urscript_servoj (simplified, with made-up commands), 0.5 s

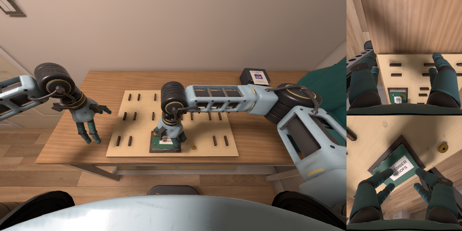R joints 77 20 -86 115 -97 90 44, 321 17 77, -9 7 -99, -64 -77 0, 44, tips 18 -30 131, 19 30 131, -19 30 131, -19 -30 131. L joints 91 80 -92 129 -91 89 48, 367 294 110, 0 0 -100, 100 -1 0, 112, tips 19 65 131, 19 -65 131, -19 -66 131, -19 65 131. Torso joints 691. Base. Head 0 56. Camera 124 2 539, 56 0 -83, 0 -100 0
right: servoj([1.3383, 0.3562, -1.5069, 2.0091, -1.6960, 1.5677, 0.7652])
right: rq_move(156)
right: set_thumb([0.018, -0.030, 0.131])
right: set_index([0.019, 0.030, 0.131])
right: set_middle([-0.019, 0.030, 0.131])
right: set_ring([-0.019, -0.030, 0.131])
left: servoj([1.5833, 1.4049, -1.6123, 2.2540, -1.5881, 1.5477, 0.8371])
left: rq_move(0)
left: set_thumb([0.019, 0.065, 0.131])
left: set_index([0.019, -0.065, 0.131])
left: set_middle([-0.019, -0.066, 0.131])
left: set_ring([-0.019, 0.065, 0.131])
set_torso([0.691])
set_base([0.000, 0.000, 0.0000])
set_head([0.0007, 0.9770])

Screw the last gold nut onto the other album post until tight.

right: servoj([1.3768, 0.4568, -1.5407, 2.0755, -1.5819, 1.6723, -0.3646])
right: set_middle([-0.019, 0.029, 0.131])
left: set_ring([-0.019, 0.066, 0.131])
